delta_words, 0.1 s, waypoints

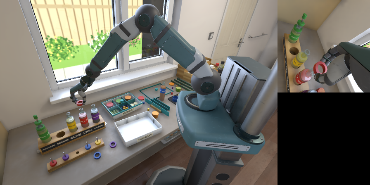R -338 492 676, 0 100 0, -97 0 26, 32, tips 15 23 124, 21 71 125, 3 71 125. Base. Camera 1518, 1 53 85, 100 -2 0

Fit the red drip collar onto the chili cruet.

R left 4 down 29 tipaway 0 close 14t501514497i500491498m500495499 B500500500
